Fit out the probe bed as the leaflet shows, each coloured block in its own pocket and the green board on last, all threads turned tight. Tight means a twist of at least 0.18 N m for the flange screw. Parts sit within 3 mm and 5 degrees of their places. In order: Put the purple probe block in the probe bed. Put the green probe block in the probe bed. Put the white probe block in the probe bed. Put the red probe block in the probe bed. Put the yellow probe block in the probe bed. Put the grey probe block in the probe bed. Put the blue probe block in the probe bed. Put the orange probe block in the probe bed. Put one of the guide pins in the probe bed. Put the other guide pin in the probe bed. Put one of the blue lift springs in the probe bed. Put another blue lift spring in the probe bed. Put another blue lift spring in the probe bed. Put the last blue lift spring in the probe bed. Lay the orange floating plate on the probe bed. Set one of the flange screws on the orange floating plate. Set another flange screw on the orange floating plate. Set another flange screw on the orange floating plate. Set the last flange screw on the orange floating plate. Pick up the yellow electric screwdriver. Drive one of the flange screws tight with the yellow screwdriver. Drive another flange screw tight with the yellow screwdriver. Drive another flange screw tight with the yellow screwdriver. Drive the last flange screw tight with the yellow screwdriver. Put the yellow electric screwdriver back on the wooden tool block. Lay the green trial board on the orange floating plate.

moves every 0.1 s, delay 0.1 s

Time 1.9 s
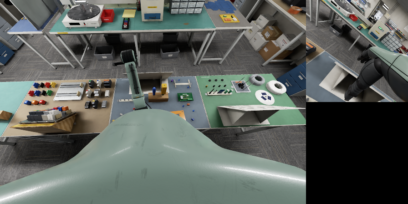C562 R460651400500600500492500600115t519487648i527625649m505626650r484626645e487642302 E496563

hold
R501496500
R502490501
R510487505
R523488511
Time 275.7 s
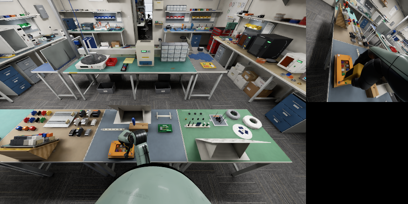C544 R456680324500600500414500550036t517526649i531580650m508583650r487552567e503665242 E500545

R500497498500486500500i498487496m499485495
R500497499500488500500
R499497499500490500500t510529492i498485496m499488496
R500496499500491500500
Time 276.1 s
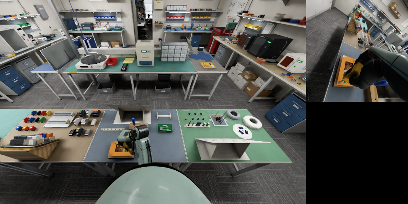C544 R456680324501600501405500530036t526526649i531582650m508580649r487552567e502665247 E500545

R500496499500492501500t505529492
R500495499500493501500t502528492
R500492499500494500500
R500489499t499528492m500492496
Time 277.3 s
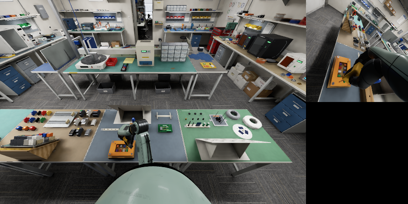C544 R456673334499600500413499550036t524527649i530582651m507581649r487552567e501664254 E500545

R500499519501517500500
R500499518502517500500
R501500518502517500500
R501500518501517500500
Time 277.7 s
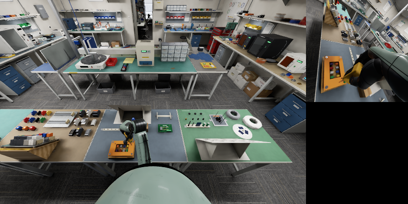C544 R456674343499600501429499571036t522527649i530582650m507581649r487552567e500664255 E500545

R500501517501517500500t499527493m501488496
R500504515501514500500
R500505511501510500500
R500504505501505500500
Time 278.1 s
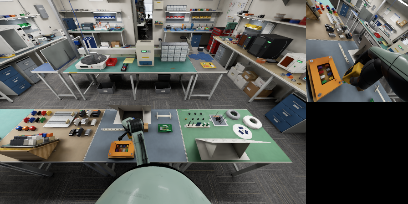C544 R456675349499600501445498583036t521526649i530582650m508582650r487552567e499664256 E500545

hold
R500500499
hold
hold
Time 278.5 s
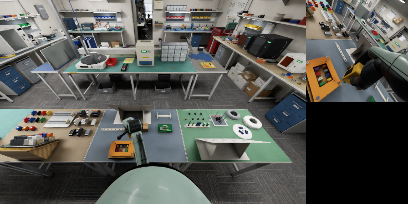C544 R456676350499600502447498585036t520526649i531581650m508582650r487552567e499664255 E500545

hold
hold
R503500502
R505502504
R503502503
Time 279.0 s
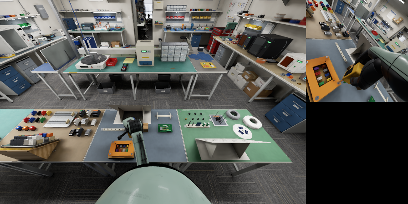C544 R457677351499600502447498585036t520526649i531581650m508582650r487552567e499664256 E500545

R501502501
R500502499
R500502499
R500501499
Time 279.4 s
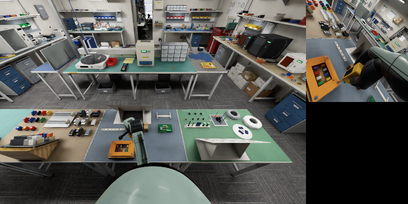C544 R457678351499600502447498585036t520526649i531581650m508582650r487552567e499664255 E500545

R500501500
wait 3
R500502500
R500504500
R500506499
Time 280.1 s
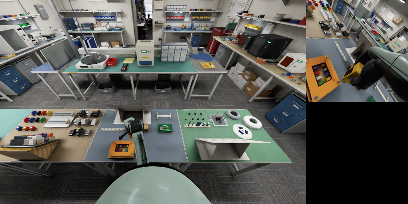C544 R457679351499600502447498585036t520526649i531581650m508582650r487552567e499664255 E500545

R500507499
R500507500
R500508500
hold
